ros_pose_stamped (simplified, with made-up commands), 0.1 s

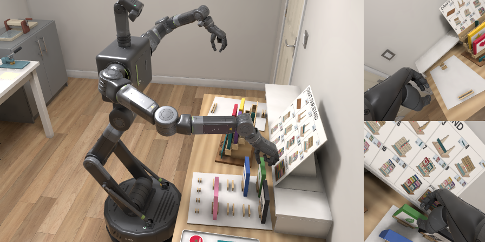R 705 -265 171, 0 0 -100, 99 15 0, 28, tips 15 25 125, 24 68 126, 6 68 125, -10 40 66, -21 39 60. L 370 431 360, 0 0 -100, -100 0 0, 16, tips 15 -31 124, 24 -62 126, 6 -63 125, -10 -40 66, -21 -39 60. Base. Camera 661 -1388 1128, -22 79 -57, 96 26 -1
right_pose: {position: {x: 0.7054, y: -0.2655, z: 0.1709}, orientation: {x: -0.651, y: -0.760, z: 0.001, w: 0.000}}
right_gripper: {position: 0.0281}
right_thumb: {thumb_x: 0.0150, thumb_y: 0.0252, thumb_z: 0.1247}
right_index: {index_x: 0.0237, index_y: 0.0683, index_z: 0.1259}
right_middle: {middle_x: 0.0062, middle_y: 0.0683, middle_z: 0.1252}
right_ring: {ring_x: -0.0100, ring_y: 0.0400, ring_z: 0.0659}
right_little: {little_x: -0.0212, little_y: 0.0389, little_z: 0.0596}
left_pose: {position: {x: 0.3699, y: 0.4311, z: 0.3599}, orientation: {x: 0.706, y: -0.709, z: 0.003, w: 0.000}}
left_gripper: {position: 0.0162}
left_thumb: {thumb_x: 0.0148, thumb_y: -0.0312, thumb_z: 0.1242}
left_index: {index_x: 0.0237, index_y: -0.0623, index_z: 0.1256}
left_middle: {middle_x: 0.0064, middle_y: -0.0625, middle_z: 0.1250}
left_ring: {ring_x: -0.0100, ring_y: -0.0402, ring_z: 0.0658}
left_little: {little_x: -0.0211, little_y: -0.0392, little_z: 0.0596}
base: {forward: 0.0000, left: 0.0000, turn_left: 0.000}

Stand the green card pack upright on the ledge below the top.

right_pose: {position: {x: 0.7058, y: -0.2646, z: 0.1684}, orientation: {x: -0.651, y: -0.759, z: 0.000, w: 0.001}}
right_gripper: {position: 0.0283}
right_thumb: {thumb_x: 0.0147, thumb_y: 0.0252, thumb_z: 0.1247}
right_index: {index_x: 0.0237, index_y: 0.0680, index_z: 0.1259}
right_middle: {middle_x: 0.0061, middle_y: 0.0676, middle_z: 0.1252}
right_ring: {ring_x: -0.0101, ring_y: 0.0400, ring_z: 0.0659}
right_little: {little_x: -0.0209, little_y: 0.0388, little_z: 0.0596}
left_pose: {position: {x: 0.3701, y: 0.4311, z: 0.3596}, orientation: {x: 0.706, y: -0.709, z: 0.003, w: 0.001}}
left_gripper: {position: 0.0157}
left_thumb: {thumb_x: 0.0148, thumb_y: -0.0313, thumb_z: 0.1242}
left_ring: {ring_x: -0.0101, ring_y: -0.0403, ring_z: 0.0655}
left_little: {little_x: -0.0209, little_y: -0.0387, little_z: 0.0597}
base: {forward: -0.0001, left: -0.0001, turn_left: 0.000}
